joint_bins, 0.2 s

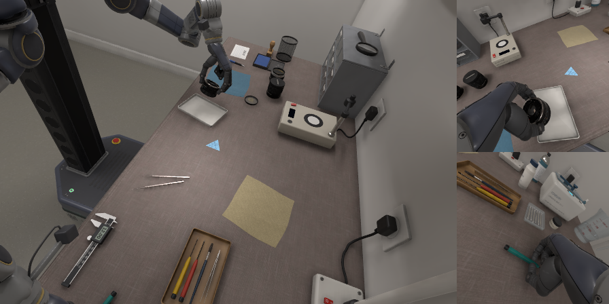R joints 80 77 -78 57 80 -57 -13, 510 -617 -4, 0 0 -100, 97 -23 0, 0, tips 18 35 106, 19 54 107, 7 44 65, -10 42 58, -21 41 53. L joints 38 62 -55 105 59 -99 56, 475 107 87, -23 -35 -91, -97 1 24, 55, tips 15 -14 125, 24 -84 125, 6 -85 125, -10 -43 55, -22 -42 51. Torso joints 436. Camera 685 -605 596, -8 65 -75, 94 30 16

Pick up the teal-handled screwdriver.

127 130 120 142 103 131 180 0 128 128 128 128 128 128 128 128 128 128 128 128 128 128 128 128 128 128 128 128 128 128 107 128 128 128 128 128 128 128 128 128 128 128 128 128 128 128 128
